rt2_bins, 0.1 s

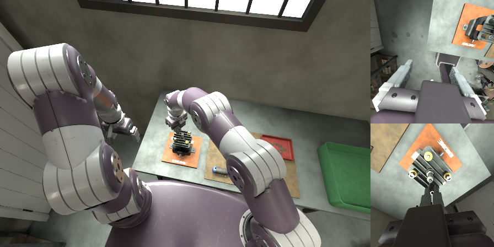R 447 150 977, 0 0 -100, -82 57 0, 9. L 300 334 1084, -1 0 -100, 0 -100 0, 94. Base. Camera 11 18 1722, 54 11 -84, 21 -98 0

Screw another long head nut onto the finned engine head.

0 128 128 128 128 128 150 255 128 128 128 128 128 128 0 128 128 128
